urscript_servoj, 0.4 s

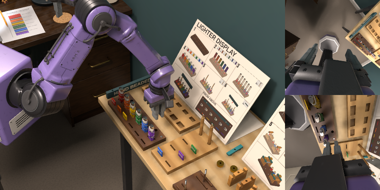R joints 149 15 -25 114 13 -37 -86, 409 -434 124, 0 1 -100, 90 -44 0, 14. L joints 151 -3 36 84 8 -84 66, 491 17 324, 0 0 -100, 4 -100 0, 94. Torso joints 741. Base. Camera -503 -968 1225, 60 40 -69, 55 -84 0
servoj([2.6057, 0.2552, -0.4434, 1.9962, 0.2255, -0.6506, -1.5083]) # right
rq_move(218) # right
servoj([2.6284, -0.0475, 0.6326, 1.4691, 0.1456, -1.4616, 1.1441]) # left
rq_move(0) # left
set_torso([0.741])
set_base([0.000, 0.000, 0.0000])

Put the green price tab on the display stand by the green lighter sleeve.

servoj([2.4671, 0.5229, -0.5550, 1.6622, 0.1924, -0.7570, -1.6630]) # right
servoj([2.6285, -0.0482, 0.6327, 1.4673, 0.1470, -1.4648, 1.1452]) # left
set_base([0.000, 0.000, -0.0002])
